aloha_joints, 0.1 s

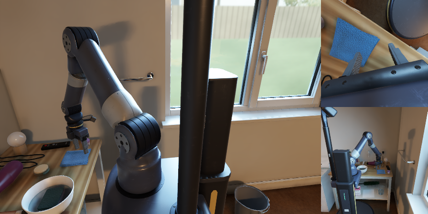R joints 48 50 92 -1 41 -96, 349 -323 846, -4 3 -100, -75 66 5, 67. Torso joints 538. Camera 49 490 1378, -11 -92 -37, -99 12 -1
[0.837, 0.867, 1.602, -0.009, 0.721, -1.674, 0.61, 0.538]

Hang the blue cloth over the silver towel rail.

[0.837, 0.867, 1.602, -0.010, 0.721, -1.674, 0.61, 0.538]
